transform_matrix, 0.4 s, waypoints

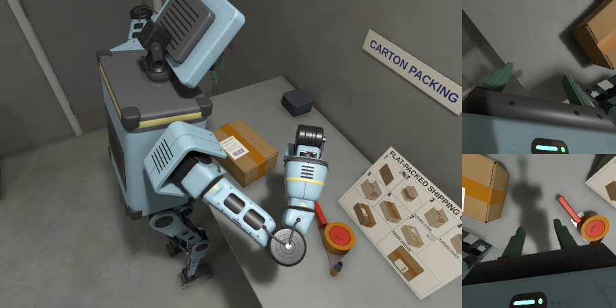R 378 -311 232, 15 15 -98, 71 -70 1, 56. L 372 309 229, 15 -15 -98, -70 -71 0, 96. Base. Camera -143 -773 1066, 31 57 -76, 89 -46 2
right matrix: 0.686 0.711 0.154 0.378 0.696 -0.703 0.146 -0.311 0.212 0.008 -0.977 0.232; gripper: 0.056
left matrix: 0.697 -0.702 0.147 0.372 -0.687 -0.712 -0.146 0.309 0.207 0.001 -0.978 0.229; gripper: 0.096
base: 0.000 0.000 0.000

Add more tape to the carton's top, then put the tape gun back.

done
